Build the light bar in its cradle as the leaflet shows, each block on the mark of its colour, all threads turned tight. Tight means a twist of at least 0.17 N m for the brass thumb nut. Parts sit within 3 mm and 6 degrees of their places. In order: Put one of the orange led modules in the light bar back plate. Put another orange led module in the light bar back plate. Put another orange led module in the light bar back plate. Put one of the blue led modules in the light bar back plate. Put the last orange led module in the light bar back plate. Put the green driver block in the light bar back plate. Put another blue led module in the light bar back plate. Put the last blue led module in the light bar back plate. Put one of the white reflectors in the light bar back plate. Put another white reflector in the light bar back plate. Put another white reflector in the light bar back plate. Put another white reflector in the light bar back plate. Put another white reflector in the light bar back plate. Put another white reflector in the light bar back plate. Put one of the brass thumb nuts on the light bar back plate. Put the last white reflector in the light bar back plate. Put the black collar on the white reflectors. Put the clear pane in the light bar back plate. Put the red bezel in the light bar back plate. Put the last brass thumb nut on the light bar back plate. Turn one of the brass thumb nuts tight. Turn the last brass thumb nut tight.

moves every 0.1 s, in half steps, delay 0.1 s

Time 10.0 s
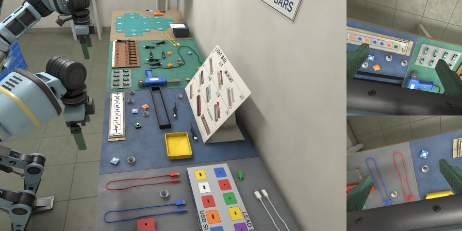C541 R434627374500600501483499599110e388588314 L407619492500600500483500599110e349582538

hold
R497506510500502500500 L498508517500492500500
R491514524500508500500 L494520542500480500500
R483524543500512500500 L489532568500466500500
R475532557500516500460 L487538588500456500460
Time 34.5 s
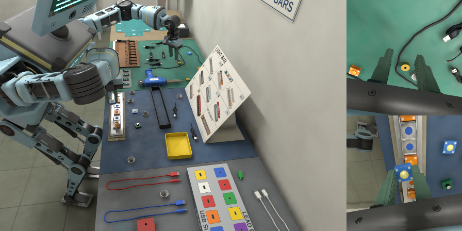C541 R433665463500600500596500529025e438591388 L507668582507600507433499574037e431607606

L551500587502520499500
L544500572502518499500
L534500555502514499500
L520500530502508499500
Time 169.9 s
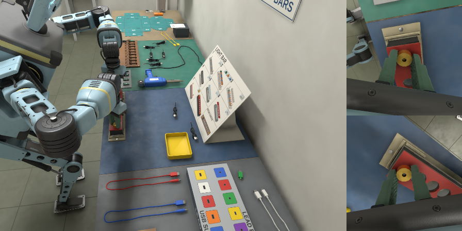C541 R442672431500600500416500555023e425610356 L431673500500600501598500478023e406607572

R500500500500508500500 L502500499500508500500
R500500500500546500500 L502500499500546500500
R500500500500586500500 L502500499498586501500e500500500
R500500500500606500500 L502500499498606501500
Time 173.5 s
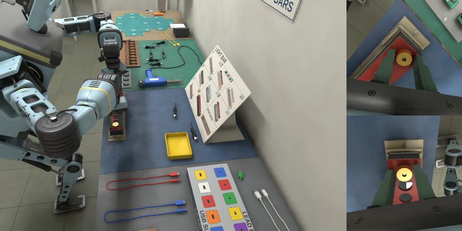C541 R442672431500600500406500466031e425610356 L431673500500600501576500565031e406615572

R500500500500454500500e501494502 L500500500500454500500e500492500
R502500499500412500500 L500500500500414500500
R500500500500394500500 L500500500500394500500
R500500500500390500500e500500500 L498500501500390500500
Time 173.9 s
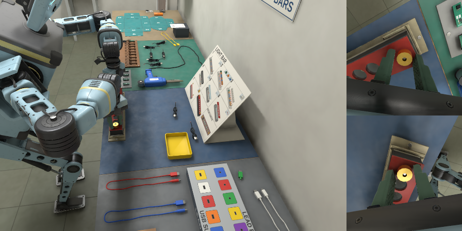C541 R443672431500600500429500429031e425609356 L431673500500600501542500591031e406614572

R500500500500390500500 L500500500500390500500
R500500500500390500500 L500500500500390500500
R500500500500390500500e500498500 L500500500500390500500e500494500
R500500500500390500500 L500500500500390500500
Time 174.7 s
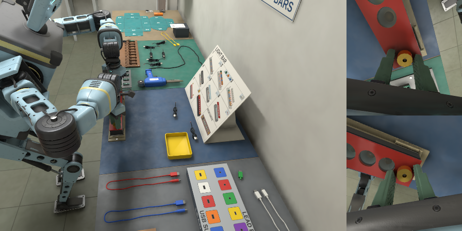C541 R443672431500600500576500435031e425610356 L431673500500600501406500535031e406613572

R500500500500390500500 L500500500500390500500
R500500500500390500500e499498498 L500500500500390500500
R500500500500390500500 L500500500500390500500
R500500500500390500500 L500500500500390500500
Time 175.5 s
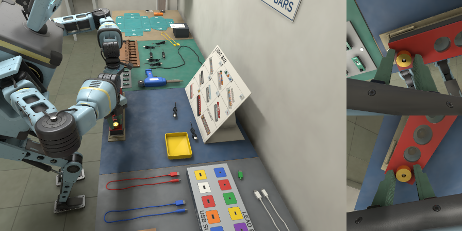C541 R443672431500600500550500586031e425610356 L431674500500600501483501402031e406610572

R500500500500390500500 L500500500500390500500
R500500500500390500500e501498502 L500500500500390500500e500490497
R500500500500390500500 L499500498500390500500
R500500500501390502500 L500498500500390500500
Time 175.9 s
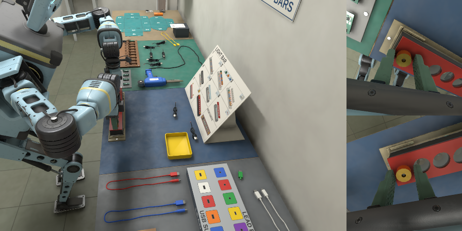C541 R443672431500600500481500598031e425610356 L431673500500600500552500414031e406609572

R500500500501390502500e498498501 L500500500501390502500
R500500500500398500482 L500500500500398500482
R500500500500436500500 L500500500500436500500
R500500500500476500500 L501500502500476500500
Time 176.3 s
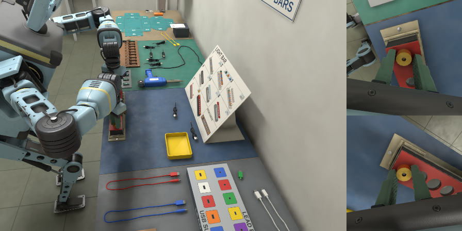C541 R443672431500600500419500558023e425610356 L431673500500600501596500474024e406608572

hold
R500500500500508500500 L501500502500508500500
R500500500500546500500 L501500502500546500500
R500502500500588500500e500496500 L501500502500588500500e500498500
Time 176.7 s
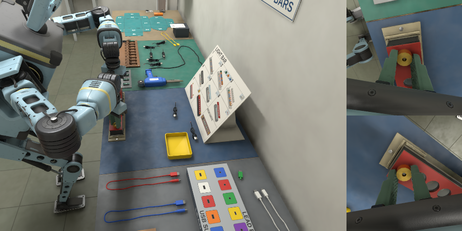C541 R443672431500600500420500560023e425611356 L431673500500600500596500472023e406608572

R500502500500606500500 L503500500500608500500
R500500500500608500500 L503500500500612500500
R498500501500610500500 L503500500500610500500
R498502501500610500500e500496503 L503500500500610500500
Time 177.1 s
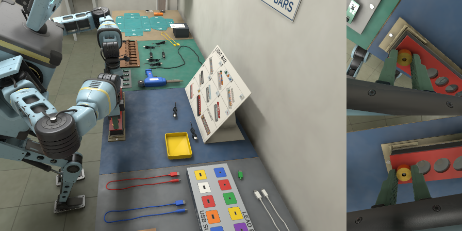C541 R443672431500600501485500599023e425610356 L431673500500600501549501413023e406609572

R498502501500610500500 L503500500500612500500
R498502501500610500500 L503500498499612498500e500500500
R500502503500610500500 L503500498499612498500
R500500503500610500500 L503500498500614500500
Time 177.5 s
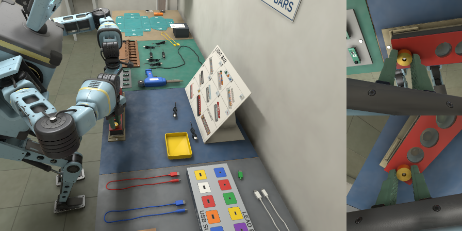C541 R443672431501600500562499578023e425610356 L431673500500600501470501405023e406610572

R500500503500610500500e500494500 L503500498498612501500
R500502503501610502500 L503500498497612500500
R500502503500610500500 L503500498497612500500
R501502504500610500500 L502500496497612500500e500502500
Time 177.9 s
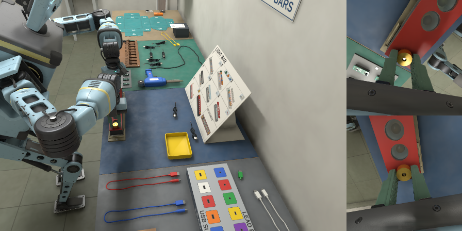C541 R442672430500600500600500507023e425610356 L431673500500600501409500458023e406611572

R502500503500610500500 L502500496497612500500
R502500503502610499500e500496503 L502500496498612501500
R502502503502610499500 L500500497498612501500
R502502503502610499500 L500500497498612501500
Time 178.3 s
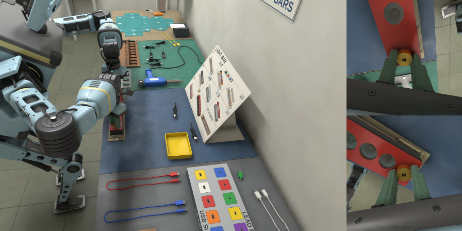C541 R442672431500600500573500432023e425610356 L431674500500600501407499538023e406612572

R502502503500610497500e500498500 L500500497498614501500e500502500
R502502503499610498500 L500500497498614501500
R504500502500610500500 L500500497498612501500
R503500500500612500500e500498500 L499500498498610501500e500500500
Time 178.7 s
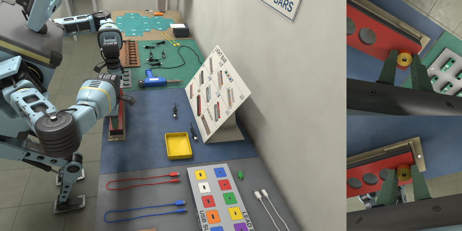C541 R442673431499600500500500400023e425610356 L431674500500600501466499594023e406613572

R503500500500610497500 L499500498500610500500
R503500500499610498500 L499500498500610500500
R503500500499610498500e501496502 L499500498500612500500
R503500500499602498500 L500500500500604500500
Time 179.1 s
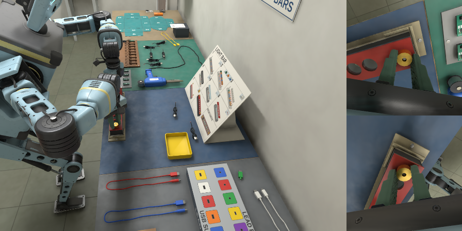C541 R442673431500600500426500432023e425610356 L431674500500600501546499589023e406614572

R503500500500564500500 L500500500498564501500
R502500499500524500500
L500500500500504500500
hold
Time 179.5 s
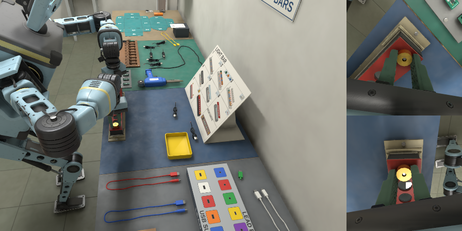C541 R442673431500600501406500465023e425610356 L431674500500600500576500565023e406614572

R502500499500500500510 L500500500500500500510
R502500499500500500508 L500500500500498500508
hold
L500500500500500500500
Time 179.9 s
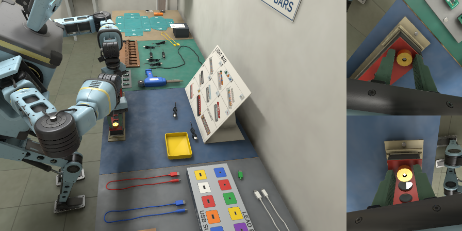C541 R443673431500600501406500466031e425610356 L431674500500600500576500565031e406614572

R500500500500492500500 L500500500500494500500
R500500500500454500500 L500500500500454500500
R500500500500412500500e501498502 L500500500500412500500e500494500
R500500500500394500500 L500500500500394500500
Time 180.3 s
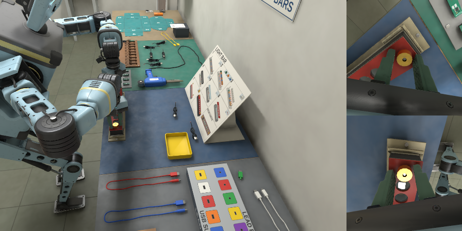C541 R443673431500600500417500445031e425610356 L431674500500600500559500581031e406614572

R500500500500392500500 L500500500500392500500
R500500500500390500500e500498500 L500500500500390500500
R500500500500390500500 L500500500500390500500
R498500501502390499500 L500500500500390500500e500492497
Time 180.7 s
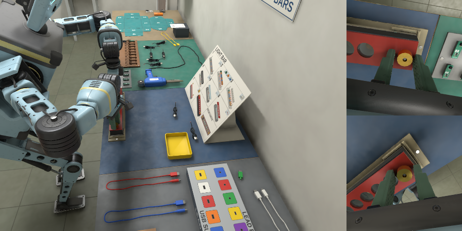C541 R443673431500600500483500401031e425610356 L431674500500600501482499598031e406614572

R500502500500390500500 L500502500500390500500
R500500500500390500500 L500500500500390500500
R500500500501390502500e497496500 L500500500500390500500
R500500500501390502500 L500498500500390500500
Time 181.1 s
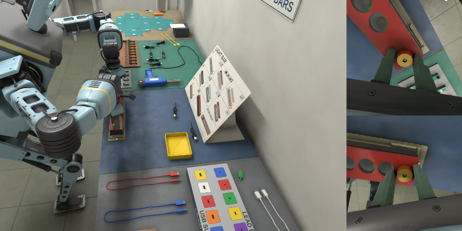C541 R442673431500600500561500421031e425610356 L431674500500600501416500554031e406613572

R500500500500390500500 L500500500500390500500e500492497
R500500500500390500500 L500500500500390500500
R500500500500390500500 L500500500500390500500
R500500500500390500500 L500500500500390500500
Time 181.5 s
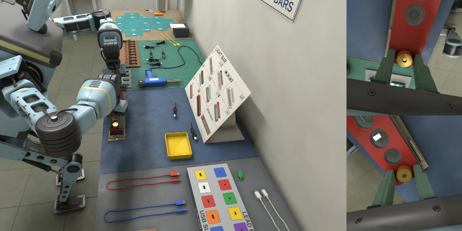C541 R442673431500600500600500491031e426610356 L431674500500600501403500474031e406612572

R500500500501388502500e497496500 L500500500500390500500
R500500500501388502500 L500500500502390499500e500492500
R500500500502390499500 L500500500502390499500
R500500500500390500500 L500500500500390500500
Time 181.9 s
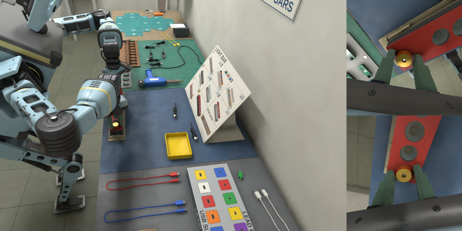C541 R443673431500600500574500567031e425610356 L431674500500600501453501412031e406611572

R500500500500390500500e501498502 L500500500500390500500e498488501
R500500500500390500500 L500500500500388500500
R500500500500390500500 L500500500500390500500
R500500500500390500500e499502498 L500502500500390500500
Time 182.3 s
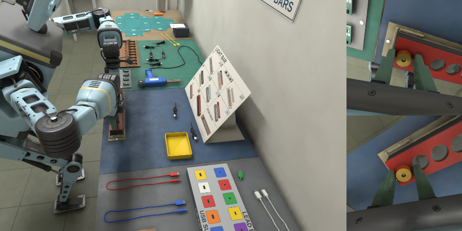C541 R442673431500600500501500600031e425610356 L431674500500600500534500406031e406609572

R500500500500390500500 L500500500500390500500
R500500500500390500500e500496503 L500498500500390500500
R500500500500398500482 L500500500500398500482
R500500500500436500500 L500500500500436500500
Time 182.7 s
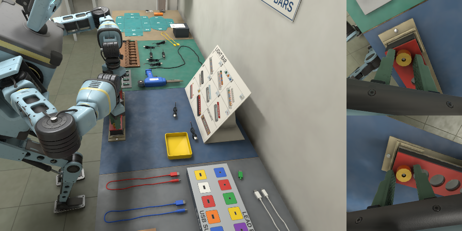C541 R443673431500600500428500569031e425610356 L431674500500600500592500460029e406609572

R500500500 L502500499500476500500
hold
R500500500500508500500 L502500499500508500500
R500500500500546500500 L502500499500546500500
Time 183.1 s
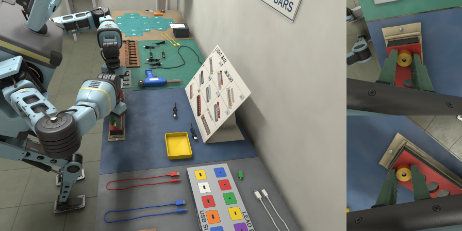C541 R443673431501600500417500556023e425610356 L431674500500600500597500476023e406608572

R500500500500586500500 L502500499500588500500e500500500
R500500500500606500500 L502500499500608500500
R500500500500610500500e501496504 L502500499500612500500
R500500500500610500500 L502500499500612500500
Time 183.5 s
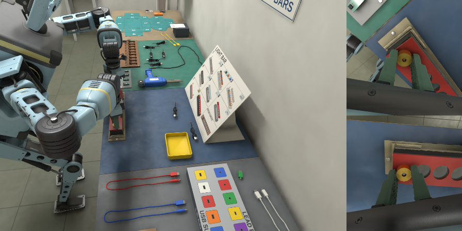C541 R443673431500600500465500594023e425611356 L431674500500600501566501425023e406609572

R498500501500610500500 L502500499500612500500
R498500501500610500500e500500500 L502500499500612500500
R498500501500610500500 L502500499500614500500
R500500503500610500500e501496502 L502500499500614500500e500498500
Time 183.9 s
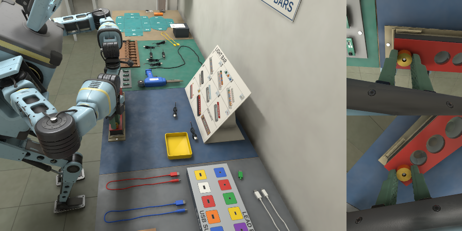C541 R443673431500600500545500589023e425611356 L431674500500600501490501401023e406610572

R500500503500610500500 L502500499500612500500
R500500503500610500500 L502500499498612501500
R500500503500610500500e500496500 L502500499498612501500
R501500504500610500500 L502500499498612501500
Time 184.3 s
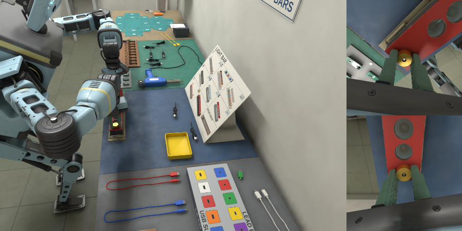C541 R442673430500600500596500528023e425611356 L431674500500600501420500440023e406611572

R501500504502610499500 L502500499498614501500
R501500504502610499500e500498500 L502500499498612501500e500500500
R502500503502610499500 L500500497497612500500
R502500503502610499500 L502500499498612501500
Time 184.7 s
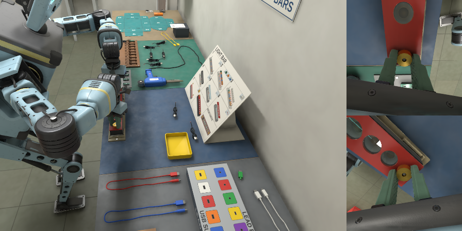C541 R442673431500600500585500448023e425610356 L431674500500600501402500518023e406612572

R502500503500610500500e500498500 L502500499500612500500
R502500503500610500500 L502500499500612500500
R502500503499610498500 L502500499498612501500
R504500502499610498500e502496499 L502500499498610501500e500500500
